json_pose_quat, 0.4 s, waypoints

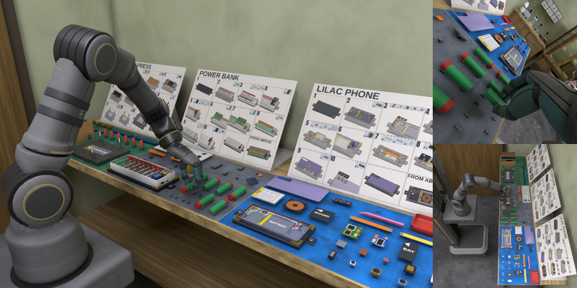R 439 -29 48, 0 0 -100, -1 -100 0, 13, tips 13 25 104, 17 51 105, 4 51 106. Base. Camera -184 -594 494, 74 57 -37, 60 -80 -2
{"arm": {"position": [0.439, -0.029, 0.048], "rotation": [0.000, 1.000, -0.003, 0.001], "gripper": 0.013, "thumb": [0.013, 0.025, 0.104], "index": [0.017, 0.051, 0.105], "middle": [0.004, 0.051, 0.106]}, "base": [0.000, 0.000, 0.000]}

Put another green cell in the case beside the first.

{"arm": {"position": [0.441, 0.011, 0.076], "rotation": [-0.046, 0.977, 0.206, -0.012], "gripper": 0.000, "thumb": [0.013, 0.032, 0.103], "index": [0.017, 0.047, 0.104], "middle": [0.004, 0.047, 0.104]}, "base": [0.000, 0.001, 0.000]}
